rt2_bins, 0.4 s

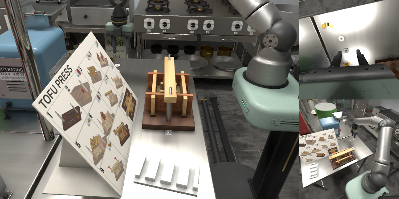R 621 -172 97, 0 0 -100, -100 9 0, 46. Camera 443 861 522, 4 -83 -55, -100 -5 1

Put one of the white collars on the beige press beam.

0 148 103 104 128 128 126 155
